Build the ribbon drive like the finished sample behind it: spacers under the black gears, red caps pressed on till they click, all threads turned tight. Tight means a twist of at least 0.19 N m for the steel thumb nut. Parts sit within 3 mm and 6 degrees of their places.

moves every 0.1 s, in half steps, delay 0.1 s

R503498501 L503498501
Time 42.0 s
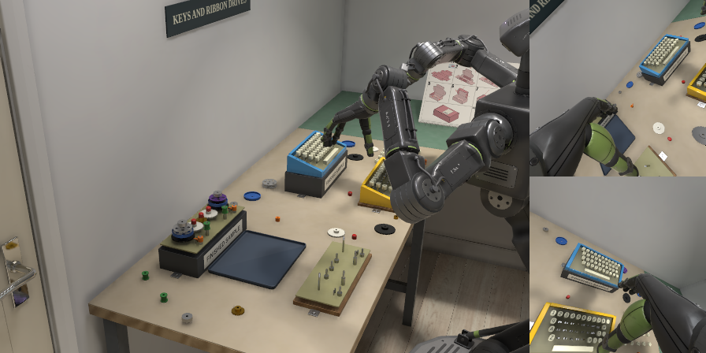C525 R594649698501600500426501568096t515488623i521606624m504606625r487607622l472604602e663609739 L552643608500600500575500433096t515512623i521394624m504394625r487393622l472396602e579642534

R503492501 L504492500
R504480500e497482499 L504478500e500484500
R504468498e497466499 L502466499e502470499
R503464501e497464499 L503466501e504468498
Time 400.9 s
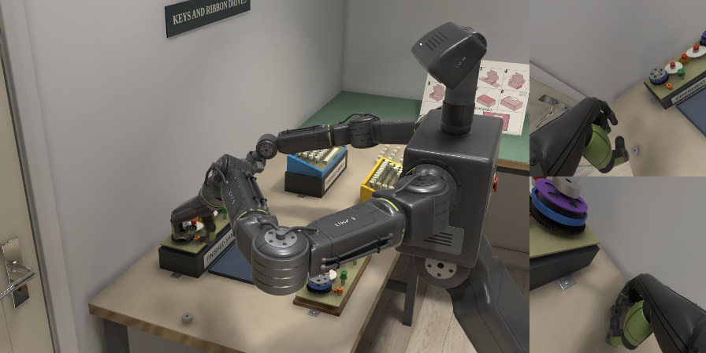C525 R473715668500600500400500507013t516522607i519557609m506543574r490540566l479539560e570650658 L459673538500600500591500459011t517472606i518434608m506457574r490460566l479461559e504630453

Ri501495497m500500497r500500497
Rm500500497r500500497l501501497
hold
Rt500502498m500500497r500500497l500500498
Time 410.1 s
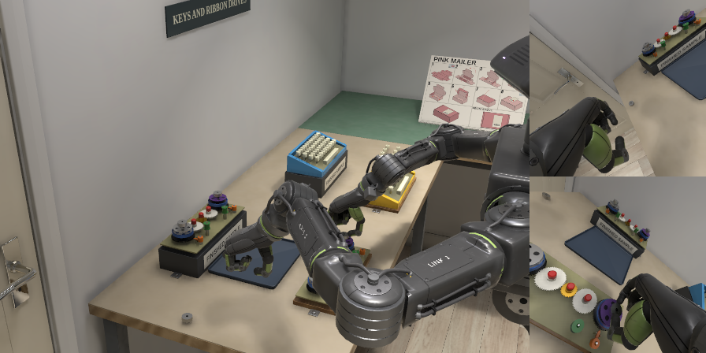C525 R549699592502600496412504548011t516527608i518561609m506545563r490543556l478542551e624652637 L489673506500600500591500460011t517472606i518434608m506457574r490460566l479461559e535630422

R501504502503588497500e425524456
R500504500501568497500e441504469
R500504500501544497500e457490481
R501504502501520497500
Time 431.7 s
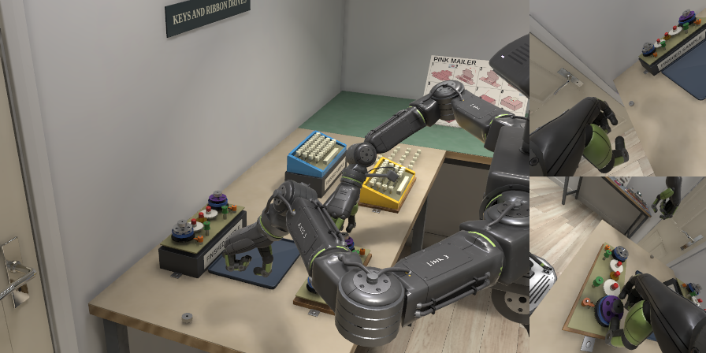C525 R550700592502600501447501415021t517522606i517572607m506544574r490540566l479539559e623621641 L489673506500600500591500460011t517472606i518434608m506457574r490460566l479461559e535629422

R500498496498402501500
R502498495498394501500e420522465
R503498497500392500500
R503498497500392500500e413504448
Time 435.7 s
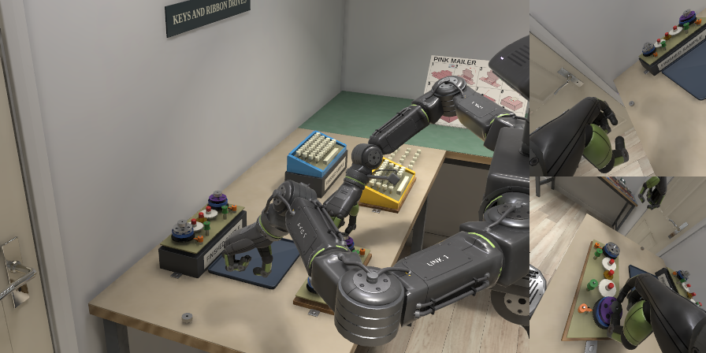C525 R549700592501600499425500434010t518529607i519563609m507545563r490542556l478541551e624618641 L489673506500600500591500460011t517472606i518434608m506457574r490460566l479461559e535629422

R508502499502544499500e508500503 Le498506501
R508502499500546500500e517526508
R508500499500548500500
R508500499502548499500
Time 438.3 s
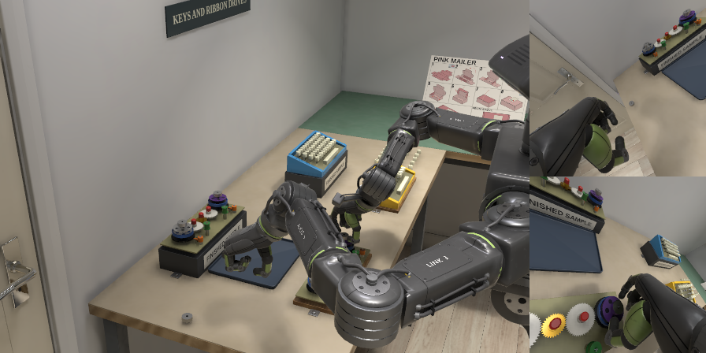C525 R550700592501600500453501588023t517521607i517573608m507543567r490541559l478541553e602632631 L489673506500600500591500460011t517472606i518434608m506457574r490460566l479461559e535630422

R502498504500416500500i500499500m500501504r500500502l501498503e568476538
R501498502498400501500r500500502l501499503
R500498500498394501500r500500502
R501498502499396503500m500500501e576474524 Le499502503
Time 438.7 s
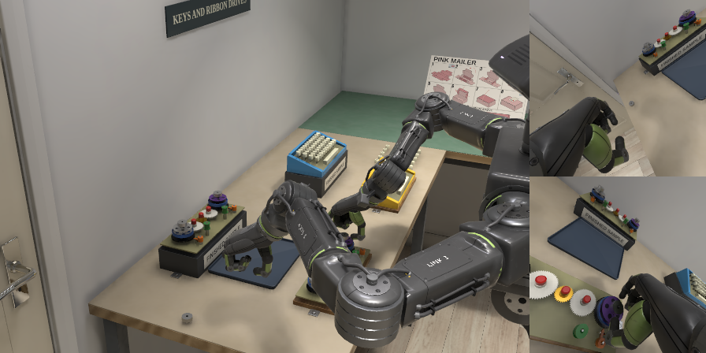C525 R550700592502600500412502548022t517521606i517572608m507543573r490541563l479538558e615627639 L489673506500600500591500460011t517472606i518434608m506457574r490460566l479461559e535630422

R500496500499410503500r500500502l500501501
R500496500498422501500e518454501
R499498498497430499500r500499501
R497496499498442501500r500499501l500500501
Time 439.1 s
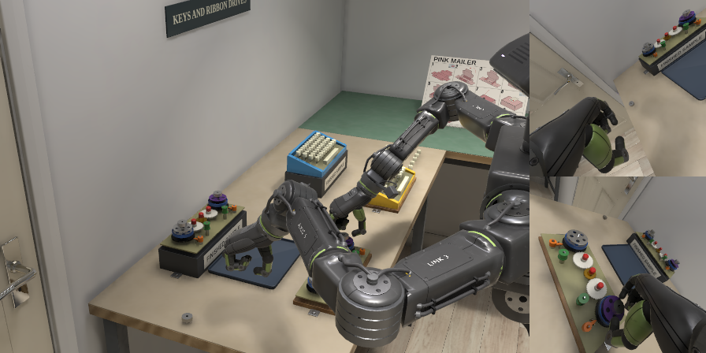C525 R550701592502600500402502480021t517521606i517572608m507543574r490541565l479539559e626620642 L489673506500600500591500460011t517472606i518434608m506457574r490460566l479461559e535630422

R498496501499452503500
R501498502501458502500e490490496
R500498500500458500500
R502500499500452500500
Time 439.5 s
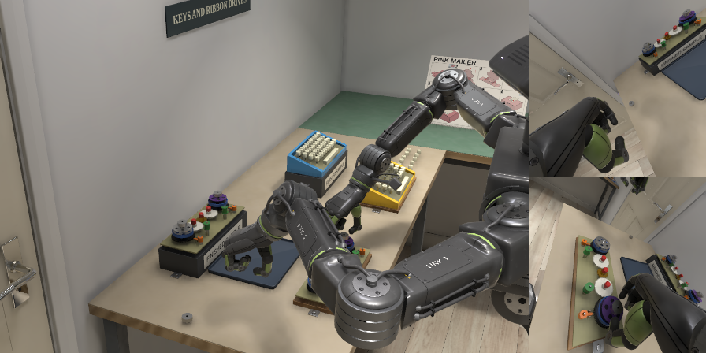C525 R549700592501600500416501446021t516521606i517572608m507543574r490540566l478539560e624613640 L489673506500600500591500460011t517472606i518434608m506457574r490460566l479461559e535630422

R501498497500444500500
R503498497500436500500
R503498497498430501500
R503498497498416501500
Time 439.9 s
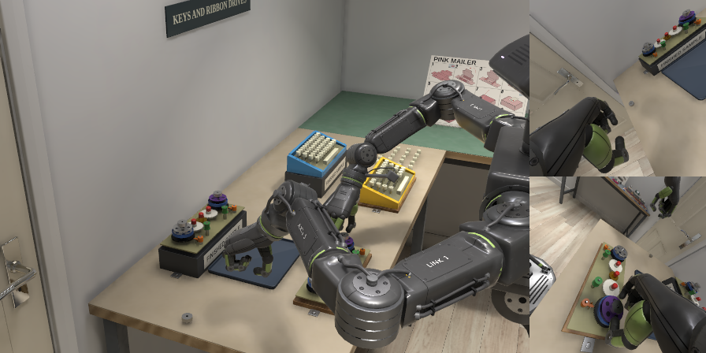C525 R549700592501600501444501417021t516521606i517572608m507543574r490540566l478539560e623622641 L489673506500600500591500460011t517472606i518434608m506457574r490460566l479461559e535630422

R501498497500402500500e427524472
R502498495500394500500
R502498495500392500500e411514453
R503500497500392500500
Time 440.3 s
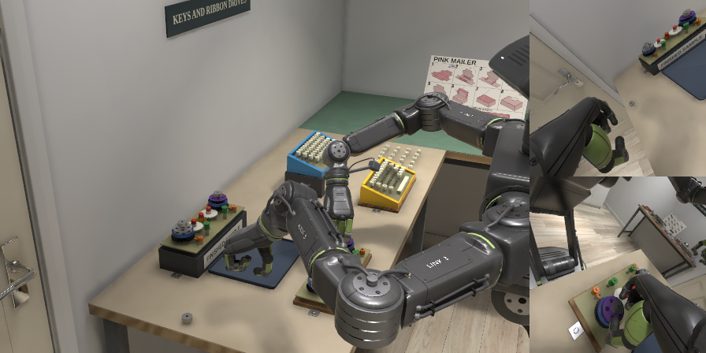C525 R549700591501600500511500401021t516521606i517572608m507543574r490540566l478539560e610628636 L489673506500600500592500460011t517472606i518434608m506457574r490460566l479461559e535630422

R504498498500392500500e419500443
R506498499500392500500
R506500499503392501500
R507502501503392501500e447492451
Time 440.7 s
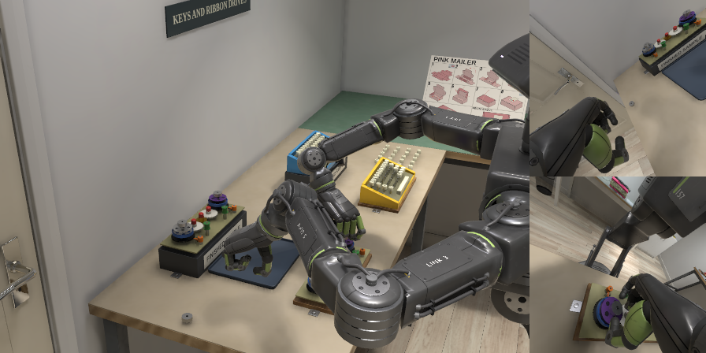C525 R550700590501600499579499439021t516521606i517572608m507543574r490540566l478539560e594629625 L489672506500600500591500460011t517472606i518434608m506457574r490460566l479461559e535630422

R505498502502400499500
R503496503502422499500
R503498503500448500500
R503498503500470500500
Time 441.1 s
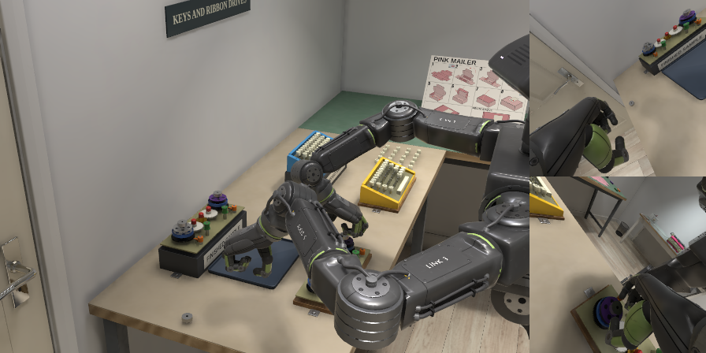C525 R550700590501600500600499505021t516521606i517572608m507543574r490540566l478539560e586627617 L489673506500600500591500460011t517472606i518434608m506457574r490460566l479461559e535630422

R503498501500486500500e493492494
hold
hold
R503500501501504502500t501505500i501495500
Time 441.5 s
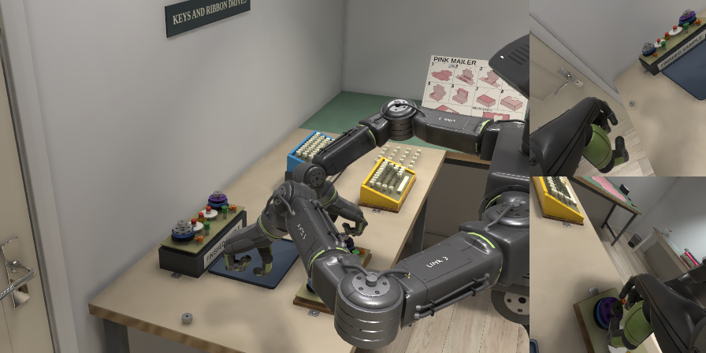C525 R550700590502600500598498519021t516521606i517572608m507543574r490540566l478539560e585626616 L489673506500600500591500460011t517472606i518434608m506457574r490460566l479461559e535630422

R503500501501508502500
R503498501500508500500i500495500
R503498501500508500500t500502500i500495500
R503498501500508500500i500495500
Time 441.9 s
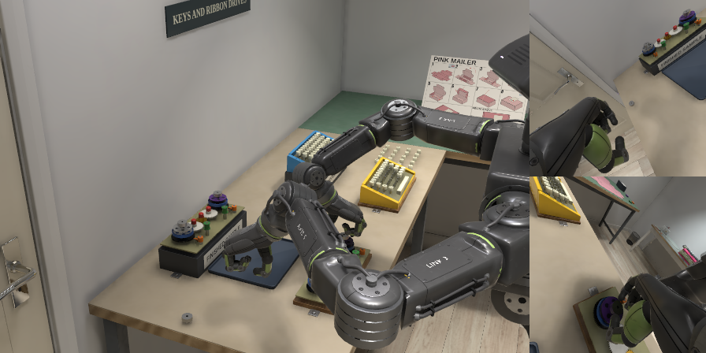C525 R550700590501600500599499515015t517526606i518568608m507543574r490540566l478539560e585626616 L489673506500600500591500460011t517472606i518434608m506457574r490460566l479461559e535630422

R503498501500508500500t500502500i501495500
R503498501500508500500t500503500i500499500
R503498501500512500500t501503499i501496498r500500499l500500499
R503498501500532500500t501510496i502489494m500500497r500500497l501500498
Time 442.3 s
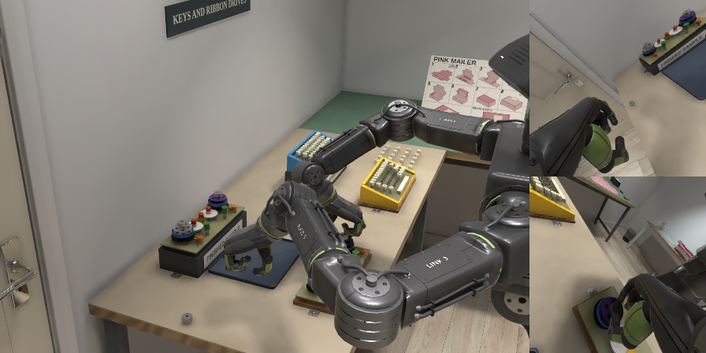C525 R550700591501600500600499509011t517527607i518564608m507543574r490540566l478539560e586627617 L489673506500600500591500460011t517472606i518434608m506457574r490460566l479461559e535630422

R501500502500556500500t502517491i504482489l501500497e513508514 Le499502503
R501500502501580502500t502519491i504482489m500500497r500500497
R501500502501598502500t502521490i504480488m500500497r500500497l501500497e538510538
R501500502500606500500m500500497r500500497
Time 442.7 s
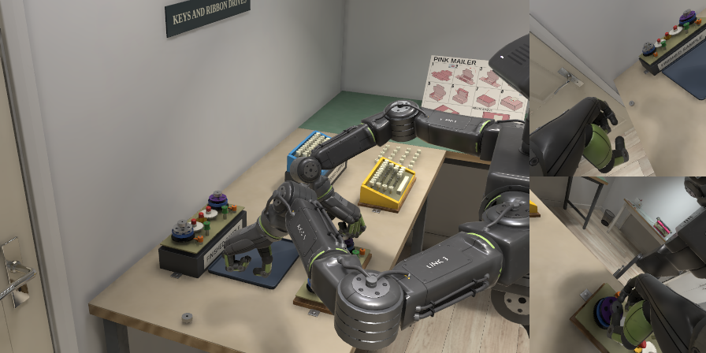C525 R550700590501600500596499470010t517529606i518563608m507544571r490540563l479539557e589628620 L489673506500600500592500460011t517472606i518434608m506457574r490460566l479461559e535630422

R502500504500606500500m500500497r500500497l501500498e561506550
R502500504500608500500m500500497r500500497l500500498 Le499496503
R502500504500608500500
R504500505501608502500t504520489m500500497r500501497l500500498
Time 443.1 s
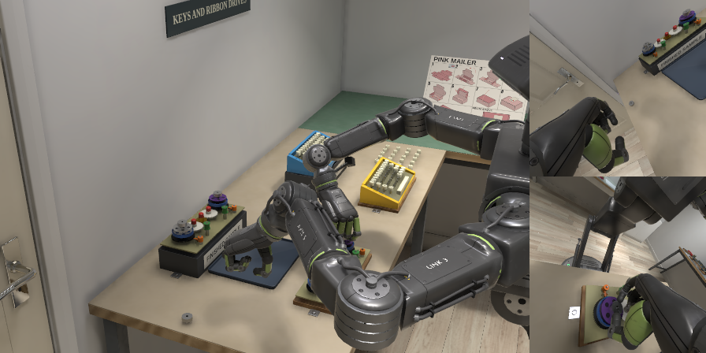C525 R549700591501600500546500411009t516529607i519563608m507544568r490540560l479539554e601629631 L489673506500600500591500460011t517472606i518434608m506457574r490460566l479461559e535630422

R504500505501606502500e583488543
R504500505500600500500
R506500504500592500500m500501498r499501499l500501499e559470521
R506500504501580502500 Le498490501
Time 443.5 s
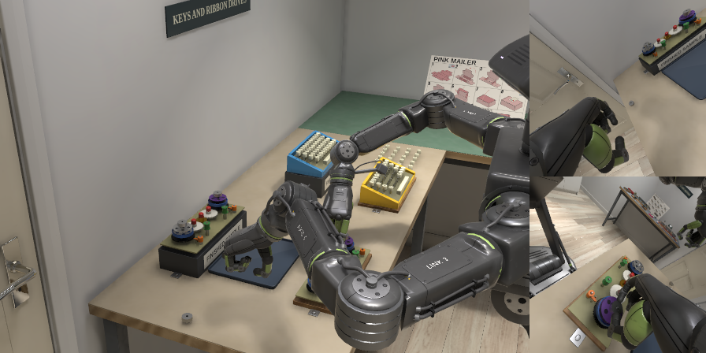C525 R549700591502600500470501405009t517529607i519563608m507544565r491541557l479539552e618626640 L489673506500600500592500460011t517472606i518434608m506457574r490460566l479461559e535631422

R507500501501562502500
R507500501500550500500r500502499l500501499
R506500499500546500500
R506500499502546499500e504476500
